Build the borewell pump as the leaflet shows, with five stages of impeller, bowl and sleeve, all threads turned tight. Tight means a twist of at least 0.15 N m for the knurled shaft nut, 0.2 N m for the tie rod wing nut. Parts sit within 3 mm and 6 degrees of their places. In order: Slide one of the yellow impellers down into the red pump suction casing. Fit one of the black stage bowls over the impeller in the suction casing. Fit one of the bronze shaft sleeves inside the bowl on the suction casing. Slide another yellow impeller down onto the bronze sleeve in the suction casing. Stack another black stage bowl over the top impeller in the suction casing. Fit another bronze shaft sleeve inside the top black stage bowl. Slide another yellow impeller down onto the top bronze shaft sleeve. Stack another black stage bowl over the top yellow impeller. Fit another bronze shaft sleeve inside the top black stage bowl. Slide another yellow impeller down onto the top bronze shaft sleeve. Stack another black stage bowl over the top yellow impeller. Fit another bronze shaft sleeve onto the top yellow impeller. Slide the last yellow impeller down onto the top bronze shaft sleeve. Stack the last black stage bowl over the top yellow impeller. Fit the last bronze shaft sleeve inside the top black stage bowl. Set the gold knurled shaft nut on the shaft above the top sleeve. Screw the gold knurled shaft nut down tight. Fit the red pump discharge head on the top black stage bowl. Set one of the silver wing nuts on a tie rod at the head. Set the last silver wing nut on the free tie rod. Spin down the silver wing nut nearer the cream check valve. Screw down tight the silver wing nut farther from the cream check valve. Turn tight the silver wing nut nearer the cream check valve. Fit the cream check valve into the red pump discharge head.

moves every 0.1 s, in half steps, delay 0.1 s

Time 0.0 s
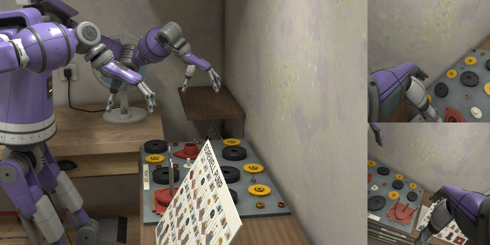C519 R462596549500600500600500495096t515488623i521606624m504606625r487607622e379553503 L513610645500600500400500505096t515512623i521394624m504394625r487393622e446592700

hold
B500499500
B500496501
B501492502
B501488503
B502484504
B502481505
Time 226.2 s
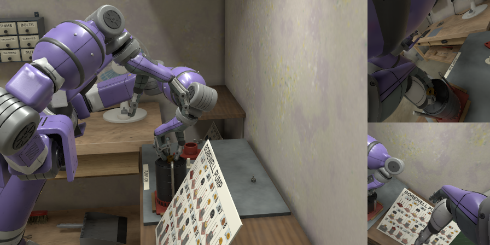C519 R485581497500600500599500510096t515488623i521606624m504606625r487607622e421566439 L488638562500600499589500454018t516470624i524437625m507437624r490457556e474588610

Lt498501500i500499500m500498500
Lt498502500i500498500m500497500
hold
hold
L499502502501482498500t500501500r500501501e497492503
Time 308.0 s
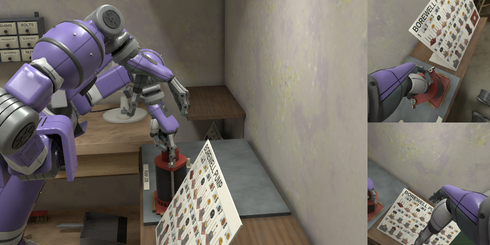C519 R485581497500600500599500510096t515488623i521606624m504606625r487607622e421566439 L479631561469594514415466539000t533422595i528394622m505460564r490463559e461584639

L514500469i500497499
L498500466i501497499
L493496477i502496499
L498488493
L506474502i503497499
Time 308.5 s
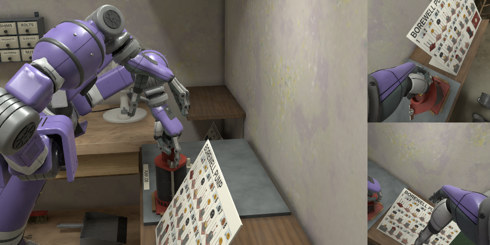C519 R485581497500600500599500510096t515488623i521606624m504606625r487607622e421566439 L481631555469594514414466538000t533422595i526390621m505460564r490463559e465584633

L506458500i504498499
L506460495501494496500i502500500
L507478492502484486500i500501500
L509494490504476480500i499502501e493468483
L510502488504472480500e495468477
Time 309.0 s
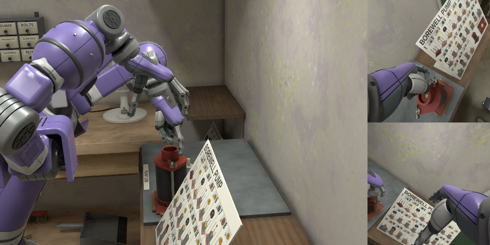C519 R485581497500600500599500510096t515488623i521606624m504606625r487607622e421566439 L483623554474596513410471531000t533422595i529389621m505460564r490463559e464579631

L511504487504472480500e503480471
L513506485505474478500e513496466
L513506485505474478500e512494462
L513506485505474478500e509488459
L513504485504474480500
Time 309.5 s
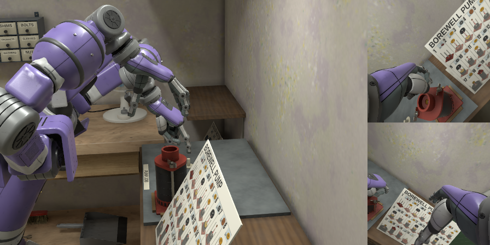C519 R485581497500600500599500510096t515488623i521606624m504606625r487607622e421566439 L487624550489599512401489506000t533422595i529390622m505460564r490463559e465574623

L511504487503478482500
L507504490504484487500
L503502497502492494500
hold
L500500500
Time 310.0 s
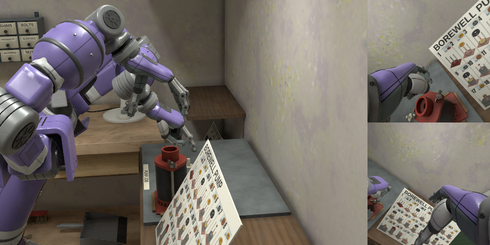C519 R485581497500600500599500510096t515488623i521606624m504606625r487607622e421566439 L489625548499599514400500490000t533422595i529390622m505460564r490463559e466571614

hold
Lt500502502
Lt499516516i498501501m500502512
Lt494543529i497502502m500490540r500499502
Lt489568528i496504503m500459557r500499504
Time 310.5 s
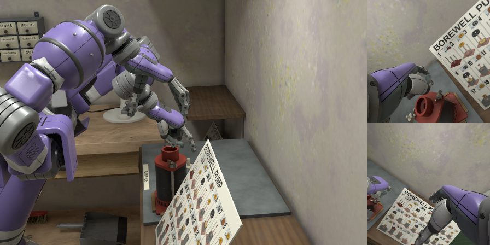C519 R485581497500600500599500510096t515488623i521606624m504606625r487607622e421566439 L489625548499599514400500491000t533430604i528390622m505462572r490463559e466571614

Lt486571513i497504502m501436545r500499505
Lt487551500m501444520r500499504
Lr500498504
Lt496510497m500489499
hold
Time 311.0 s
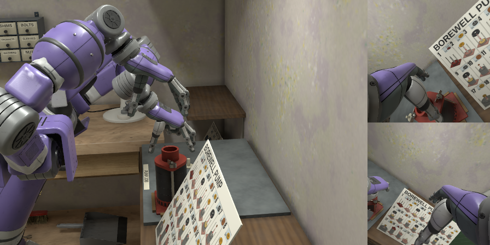C519 R485581497500600500599500510096t515488623i521606624m504606625r487607622e421566439 L489625548499599514400500491096t516510624i524394624m506396625r490460565e466571614

hold
L500500500501490498500t500490501i499505501m500507500
L500502500501478498500t500484501i499511501m500513500
L500502500501470496500t500484501i500512500m500513500e506500475
L499502502501468496500t500486500i500511500m500512500
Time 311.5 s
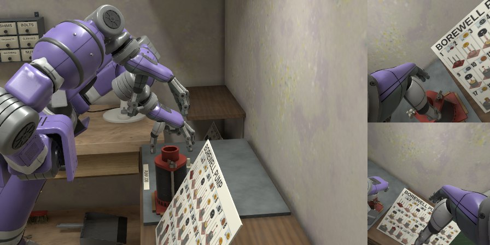C519 R485581497500600500599500510096t515488623i521606624m504606625r487607622e421566439 L489625548498599514402501480081t515500624i523403626m506403625r490460566e466571612

L500502500499468496500t500486500i500511500m500512500
L500502500502468494500t500486500i500513500m500512500
L500506500501470496500t500487500i500511500m500512500
L500512500501476496500t500490500i500512500m500512500
L500528500501486498500t500492500i500512500m500512500
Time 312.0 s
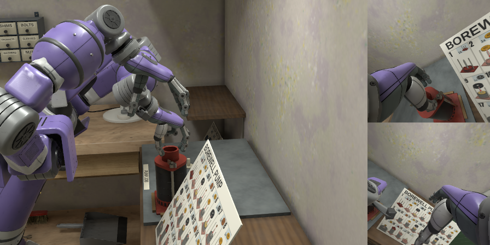C519 R485581497500600500599500510096t515488623i521606624m504606625r487607622e421566439 L489627548498599514412505453043t515480624i523421625m506422625r490460566e467571605

L500540500t500494500i500512500m500511500
L500540500t501493498i500504499m500504499r500500499
L500532500t500501500i500502500m500501500
L498518499t500499500i500502500m500502500
Lt501486496i499510498m500509497r500500498
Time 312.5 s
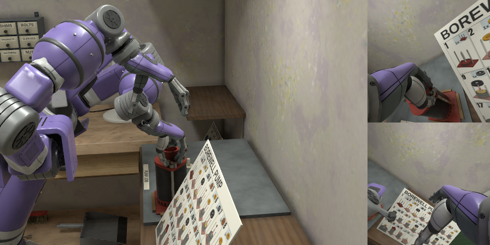C519 R485581497500600500599500510096t515488623i521606624m504606625r487607622e421566439 L489635548498599514414506449025t515472624i524433625m506432625r490460566e470575602

Lt500500501i500502500m500501500r500500501
Lt500496500i500502500m500502500r500500501
L502500501t499507502i501496501m500497502
Lt499501501i500501501m500501501
Lt499498501i500504501m500504501
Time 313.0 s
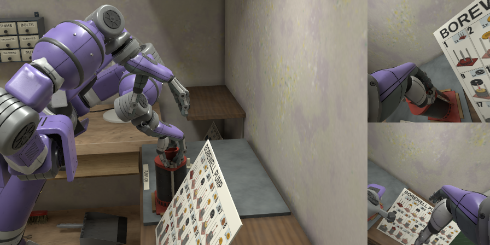C519 R485581497500600500599500510096t515488623i521606624m504606625r487607622e421566439 L489636548498599514414506450018t515469624i524436625m506436625r490460566e470575602

Lt500495500i500505500
Lt500494500i500506500m500505500
Lt501496499i500504499m500502499
Lt502485495i499508497m500506497r500500498
L500500500500504500500t503476490i498512495m500509495r500500497
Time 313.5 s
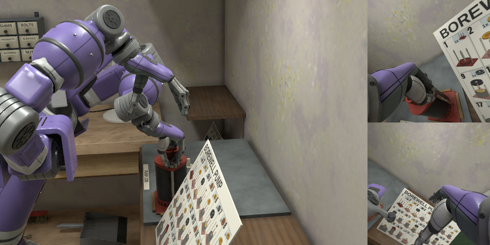C519 R485581497500600500599500510096t515488623i521606624m504606625r487607622e421566439 L489636548498599514414506450009t515466625i524441626m506442625r490460566e470575602

L500500500499526504500
L502500501500550508500t503477490i497512495m500508496r500500497
L502502501499576510500t503480492i497513495r500500497e494510573
L502504501498594514500i497514494m499511494
L500504500497602516500t502482493r500499497
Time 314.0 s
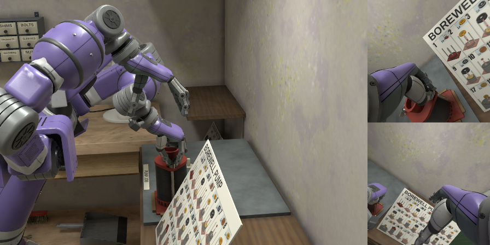C519 R484581497500600500599500510096t515488623i521606624m504606625r487607622e421566439 L489635548499599514400500491002t516460623i524443625m506443624r490460561e469576611

L500504500498602514500e486542592
L500504500498604514500t501483493i497513495m500509495r500499497
L498504499499604516500t500484494i497512496m500508496r500499497
L498504499499604516500t498485494
L498504499497604516500r500499499
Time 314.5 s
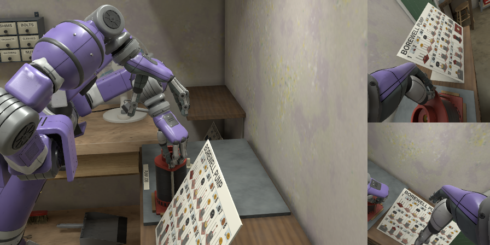C519 R485581497500600500599500510096t515488623i521606624m504606625r487607622e421566439 L489635548499599515435488575002t519460623i524442626m506444624r490458557e466588633

L498504499497604516500t495486495m500506497r500499499
L498504499497602516500t493487495i498512495
L497504501499602516500t491489496m500504498e528538458
L496504501499604516500t490490496i498511496
L496504501499604516500t489490496m501503499
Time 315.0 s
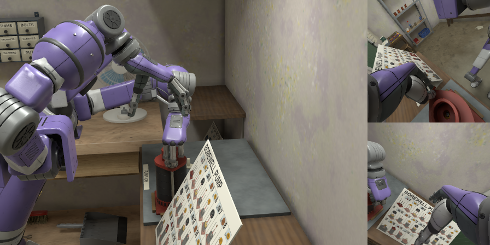C519 R485581497500600500599500510096t515488623i521606624m504606625r487607622e421566439 L490635548500599514524486596001t522460623i523442626m505446623r490457555e471601631

L497504501498604518500t488490496
L497504501501604517500i499511496e521490414
L495504503502604515500e512458416
Re502500501 L497502503502602515500t487491496i499511496m501500500e504446413
L499502504501600517500i499508497m501499501e496444413
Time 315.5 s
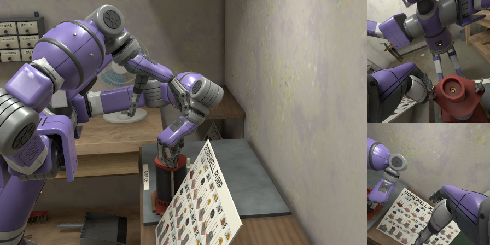C519 R485581497500600500599500510096t515488623i521606624m504606625r487607622e421566439 L489636547499599514593496535001t523461623i524442626m506448622r490457555e478601609

L498502506500586515500t487492496m501498501e486428424
L498502506501568511500t487492497e478424436
L500502506500540506500m500496502
L504502508501516503500t485489496i500512496m499502499e495486484
L504502508t492487495
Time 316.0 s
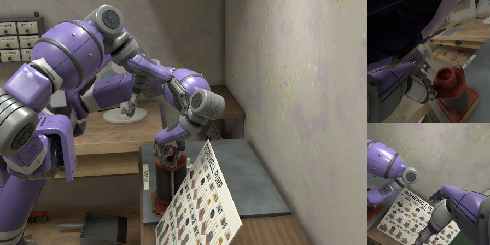C519 R484581496500600500599500510096t515488623i521606624m504606625r487607622e421566439 L489636547498599513598505479003t526461623i522439626m506445624r490457555e475586592

hold
L504502508502506501500t491488495
L504502508501522503500e488476479
L501502509501538504500e480460462
L503502509500546506500e476458457
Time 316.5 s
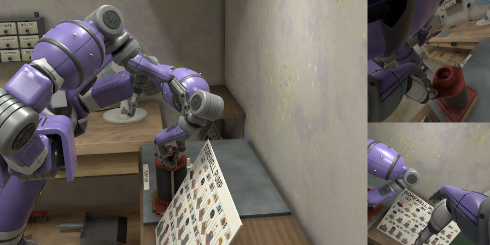C519 R484581497500600500599500510096t515488623i521606624m504606625r487607622e421566439 L489636547499599513595506469001t528460623i522439626m505449622r490457555e473583589

L505502510502546507500e477468459
L507500511503530503500t488487495i501513495e487482475
L509500511502514501500t487486495i501514495e496494492
Lt486485495m500501499
hold
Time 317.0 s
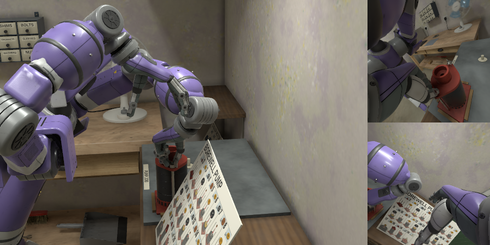C519 R484581496500600500599500510096t515488623i521606624m504606625r487607622e421566439 L488636546497599513584509447001t532460622i521439626m505449622r490457555e469577582

hold
L507502511504484495500e508510515
L507502511502460492500t486486495e516520535
L507502511501434490500e525534560
L505502510504418489500t488487495i500513495m500499500e526542577
L503502509503426490500i500513496m500499501e517532572
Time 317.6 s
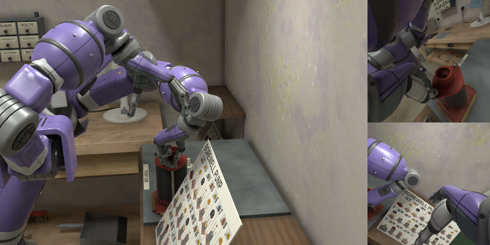C519 R485581496500600500599500510096t515488623i521606624m504606625r487607622e421566439 L489636547499599513596505474001t528460623i522439626m505449621r490457555e472580589

L500502508502448494500t494491496i500509497
L498502506501472496500t500497499i500503499m500501500
Lt503500500i499498500m500501500
Lt503500500i499497501m500499500
L499502504501500503500t502501500i500496501m500498500
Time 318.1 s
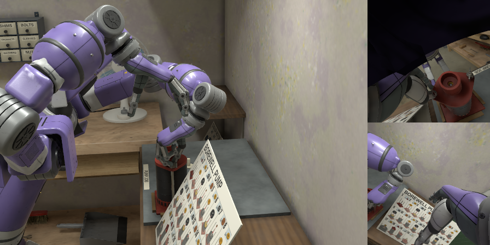C519 R485581497500600500599500510096t515488623i521606624m504606625r487607622e421566439 L489636547499599514599499515002t524462623i522440626m505449622r490457555e474584600

Lt500502500i500496500m500497500
Lt498507500i500495499m500492501r500501502
Lt493510501i501497499m501487503r500501505
Lt491509501m501486504r500503506
Lt492504501i501500500m501493503r500502507
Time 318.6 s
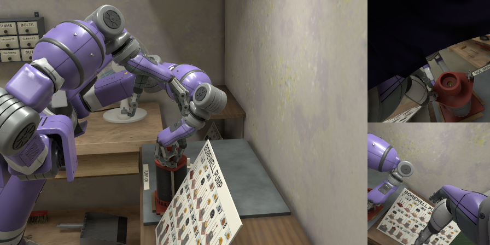C519 R485581497500600500599500510096t515488623i521606624m504606625r487607622e421566439 L489636548498599514599500515015t524468623i522434626m505441622r490458558e474584600

L500498500i501501500r500501505
L500484500r500500504
L500470500500496500500t499500500m500501500
L500458506501482498500e497492518
L500454513501464498500t499500500e496496541
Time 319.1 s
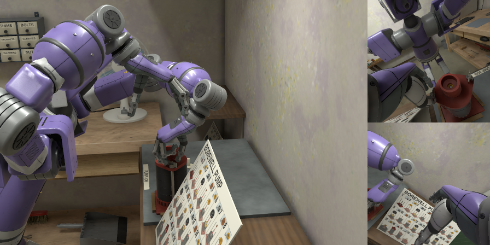C519 R485581497500600500599500510096t515488623i521606624m504606625r487607622e421566439 L489632548498599514599500516022t516472624i524435626m506434625r490460566e474583600

L500470519501438498500e494508572
L499488523501416498500e490518598
L499498525501408498500e482526610
L500500527501406498500
L500500527500406500500
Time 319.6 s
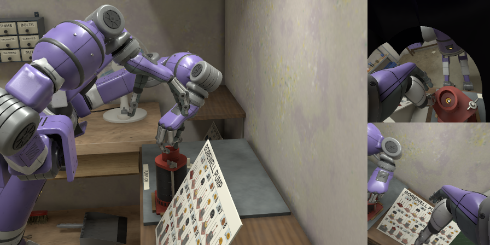C519 R485581497500600500599500510096t515488623i521606624m504606625r487607622e421566439 L489626553492599512571497570022t515472624i524435626m506435625r490460566e471586620

L498500527501402498500e445498600
L498500527501404498500e439488586
L498498527500404500500e437484574
L496498526502406501500e440488563
L496500526502406501500e450500551
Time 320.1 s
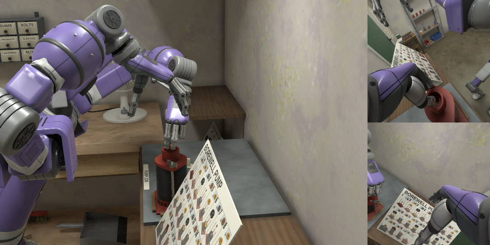C519 R485581497500600500599500510096t515488623i521606624m504606625r487607622e421566439 L488626560487599503490496599022t515472624i524435626m506435625r490460566e456584645

L498500527502406501500e462508540
L497500529502402501500e474512530
L498500527502404501500e488504513
L499500525502406501500e503502499
L499498525502404501500e513492485
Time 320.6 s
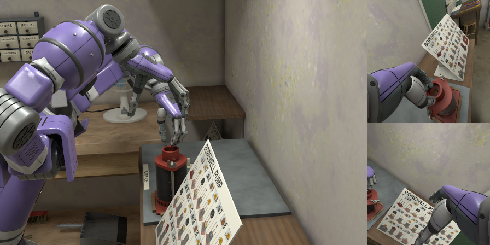C519 R485581497500600500599500510096t515488623i521606624m504606625r487607622e421566439 L487626567488599493416494555022t515472624i524435626m506435625r490460566e447585655

L496500526501404503500e523486474
L496500526501404503500
L497500524501402503500
L496504520501408503500
L497510518501416503500e523464446
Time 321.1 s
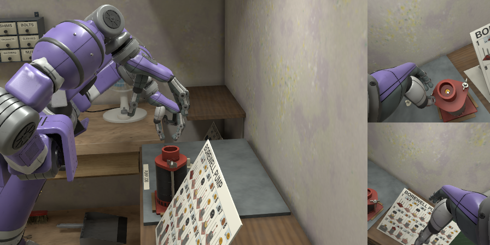C519 R485581497500600500599500510096t515488623i521606624m504606625r487607622e421566439 L487626574497599486405492469022t515472624i524435626m506435625r490460566e452580647

L498526514501448503500
L500540508
L499544504502498501500
L500536500t500497500i500503500m500502500
L498522499t500495500i500506500m500505500
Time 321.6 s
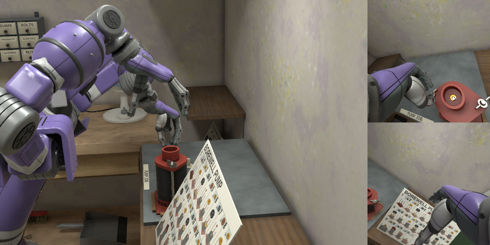C519 R485581497500600500599500510096t515488623i521606624m504606625r487607622e421566439 L487633577502599486425492435022t515472624i524435626m506435625r490460566e457578641

Lt500495500
Lt500495500i500506500m500505500
Lt500495500m500505500
Lt500497499i499503499m500501499
Lt501488495i498507497m500505497r500500498
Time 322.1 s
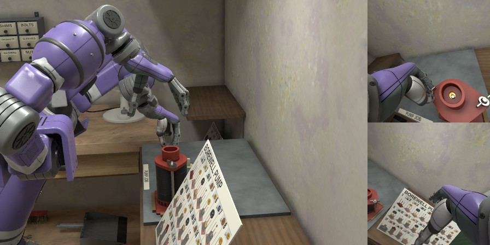C519 R485581497500600500599500510096t515488623i521606624m504606625r487607622e421566439 L486636577501599486425492435010t515466625i524441626m506441626r490460566e458579641

Lt502482493i498510496m499507496r500500497
L500500500500504500500
L500500500501526496500i498510496m499509496r500500497
L500502500500554494500i498510496r500500497
L500502500501580490500t501484494i498512496m500510496e455534570
L500502500500598487500t500483493i498512495r500499497
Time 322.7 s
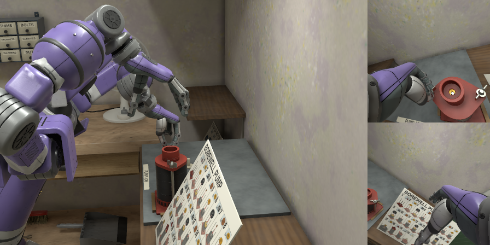C519 R485581497500600500599500510096t515488623i521606624m504606625r487607622e421566439 L486636577501599486413494451003t516461623i524442625m505443624r490460561e455582646

L501502498500608485500t500481492i497513495m500510495e427560584
L501502498500608485500t499480492i497514495m500511495r500499498
L499502497500600485500i497515494m500511494r500499498
L499504497500596485500t498484493e455540536
L499504497500594487500t497487494i498512495m500510494r500499498
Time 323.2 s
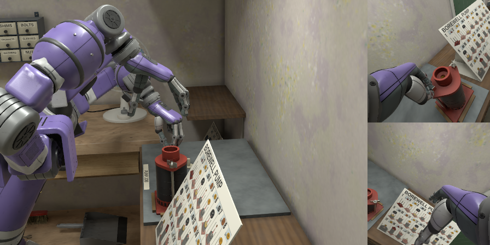C519 R485581497500600500599500510096t515488623i521606624m504606625r487607622e421566439 L486635577501599487409506541000t518458622i524442626m505444625r490458558e438596664

L499504497499592489500t496490496i498511496m500508496
Re500502500 L499504496500594487500t495491497i498510496m500507496r500499499e522550496
L499504497500598487500t495492497i498512495
L499506497500606487500t499489496i499510496m500505497
L499506497500610487500t499490496
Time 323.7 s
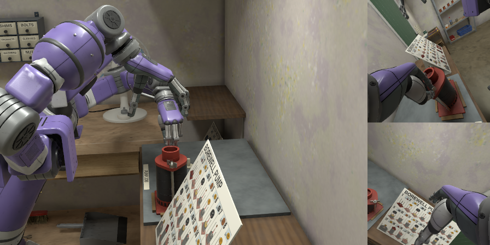C519 R485581497500600500599500510096t515488623i521606624m504606625r487607622e421566439 L487635577502599488473512595001t518459622i523441626m505444625r490457556e440605665

L497506497500608487500
L494506498500610487500i498512496m501501499
L494506498502612488500e573502429
L494506498502612486500t496488496m500501500e568490425
L496506501502612486500
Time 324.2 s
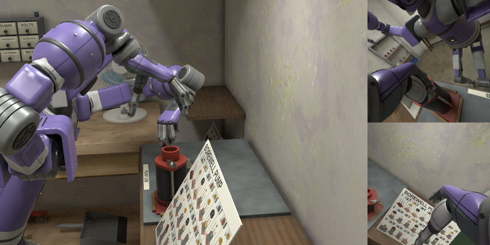C519 R485581497500600500599500510096t515488623i521606624m504606625r487607622e421566439 L487635577502599486566509574000t521460623i523440626m506449622r490457556e458610651

L497506501502610486500e547470429
L497506501504606487500t492488495m500499500e531442441
Re502500501 L498508506504586489500t489490496e516434457
L500508506502564492500t491491497i500511497m500498501e508448469
L501508509503532497500t490490496i500512496e503474484
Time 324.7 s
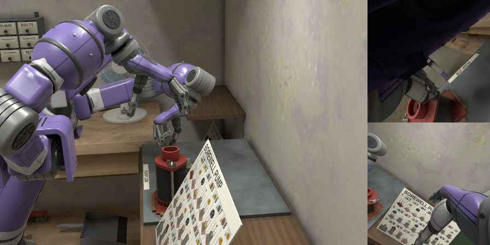C519 R484581496500600500599500510096t515488623i521606624m504606625r487607622e421566439 L486635575502599485599497490001t527460623i522439626m506449622r490457556e469599634

L503508511503512499500t489488496m500501500e502492494
hold
hold
L503506511503484503500e490488512
L503506511502462507500e486482519
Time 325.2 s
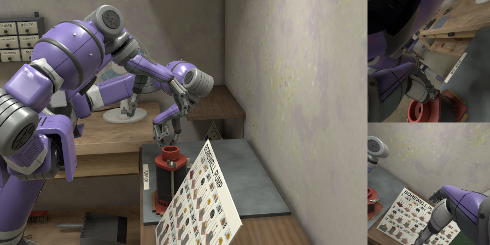C519 R484581496500600500599500510096t515488623i521606624m504606625r487607622e421566439 L486635575502599485597495477000t529460623i521441626m506449622r490457556e469595632

L503506511499438510500e478496537
L501506511500422513500t490490496i501510497m500499500e474516550
L500506508500430513500e475520547
L498506506499448510500t495493498i500507498e478510535
L496506505500472506500t500498499i500502499
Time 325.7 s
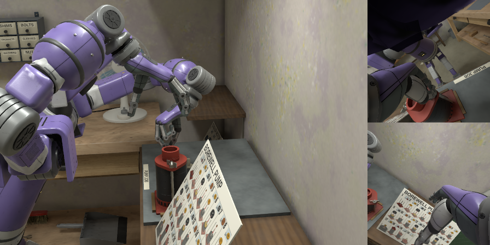C519 R485581497500600500599500510096t515488623i521606624m504606625r487607622e422566439 L487635576502599486595503531000t523460623i522441626m506449622r490457556e464595641

Lt503500500i499499500
Lt503501500i499498500m500499500
Lt503502500i499497500m500498500
Lt502503500i500497500m500497500
Lt500507501i500494500m500492501r500501502
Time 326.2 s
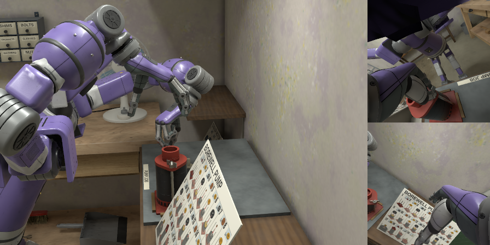C519 R485581497500600500599500510096t515488623i521606624m504606625r487607622e422567439 L487635577502599486590505543003t523461623i521439626m506448622r490457556e462595644

Lt494509501i501496499m500490502r500501505
Lt491510501i502498499m501488503r500503506
Lt493505501i502500500m501492503r500502507
L500498500m500497501
L500484500t498499500r500500503
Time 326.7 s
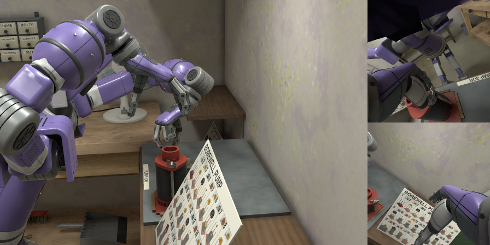C519 R485581497500600500599500510096t515488623i521606624m504606625r487607622e422567439 L486636577501599486590505543023t517472624i523434625m506435625r490460562e462595644

L502464501r500500502
L505448512503496499500
L508442528503490499500
L515462553504480501500e473482525
L521488574506470502500e468492536
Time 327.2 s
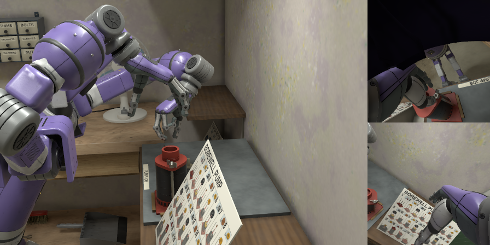C519 R485581497500600500599500510096t515488623i521606624m504606625r487607622e422567439 L487626580502599487589504546022t515472624i523434626m506434625r490460566e460592644

L523514579508466502500e466510542
L523532572506468502500e467518540
L521550572505470504500m500500501e470524537
L523564579505468504500e470532537
L524570577506468502500e473532531
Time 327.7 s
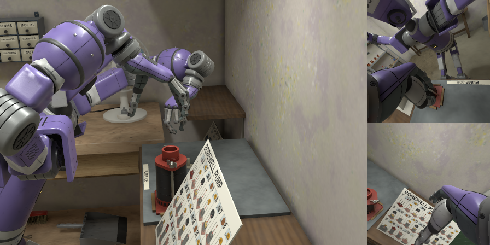C519 R485581497500600500599500510096t515488623i521606624m504606625r487607622e422566439 L493630600502600493572503570022t515472624i523434626m506434625r490460566e452594654

L524570577508468502500e475526526
L522566576507470504500
L521566572505472504500
L518558556504476501500
L513554540504482499500
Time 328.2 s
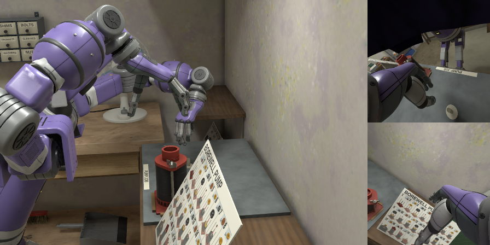C519 R485581497500600500599500510096t515488623i521606624m504606625r487607622e422566439 L500649620500600498549502587022t515472624i523434626m506434626r490460566e446602661

L506546521
L503538509502498501500
L501522503
hold
hold
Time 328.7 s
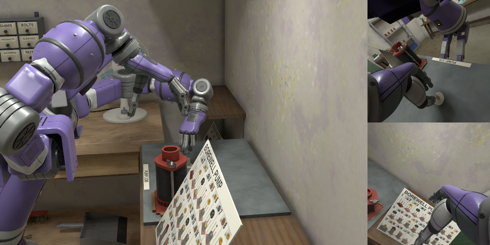C519 R485581497500600500599500510096t515488623i521606624m504606625r487607622e422566439 L501660626499600500541500591022t515472624i523434626m506434626r490460566e445607662

hold
L501514498e500500500
L501528498498500499500e500506500
L499532497e500508500
L500528500
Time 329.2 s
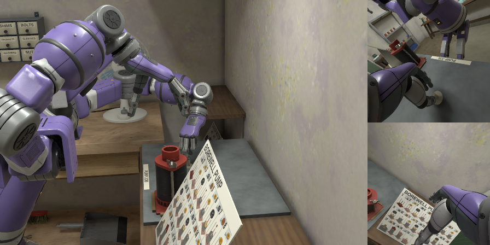C519 R485581497500600500599500510096t515488623i521606624m504606625r487607622e422567439 L501664626500600500541500591022t515472624i523434626m506434626r490460566e445608662

L498518499
L501506498
hold
Lt500498501i500504500m500504500
Lt500496501i500506500m500506500
Lt500495500i500506500m500506500
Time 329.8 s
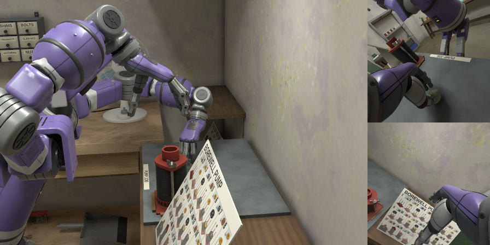C519 R485581497500600500599500510096t515488623i521606624m504606625r487607622e422566439 L501667626500600500541500591021t515471624i523435626m506435626r490460566e445609662

Lt500493500i500506500m500506500
Lt500494499i500506499m500506499
Lt500494500i500506500m500506500
Lt500499500i500501500m500506500
Lt500497499i500502499m500501499
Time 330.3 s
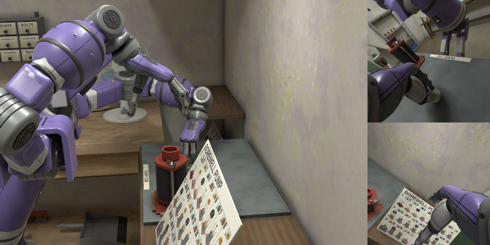C519 R485581497500600500599500510096t515488623i521606624m504606625r487607622e422566439 L501667626500600500541500591005t515465625i524444626m506445626r490460566e445609662

Lt501492497i499503498m500501498r500500499
Lt501487496i499505498m500502497r500500497
L500498500t501491497m500503498
L500484500m500504498r500500497
L500466500i499506498r500500497
